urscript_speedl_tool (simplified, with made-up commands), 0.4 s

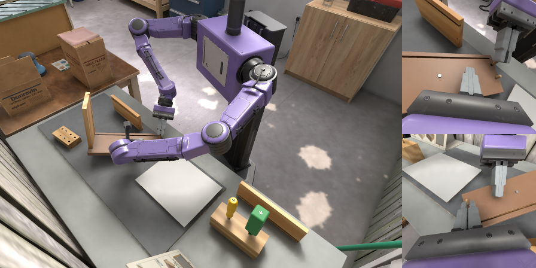R -152 794 724, -10 52 -85, -98 -18 1, 6. L -233 801 677, 9 63 77, 99 1 -12, 0. Base. Camera 1624, 3 74 67, 100 -4 0

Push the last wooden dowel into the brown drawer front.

right: speedl(in_tool([-0.020, 0.001, 0.015, 0.00, 0.00, 0.00]), a=5)
right: rq_move(255)
left: speedl(in_tool([0.000, 0.000, 0.000, 0.00, 0.00, 0.00]), a=5)
left: rq_move(255)
set_base([0.000, 0.000, 0.000])
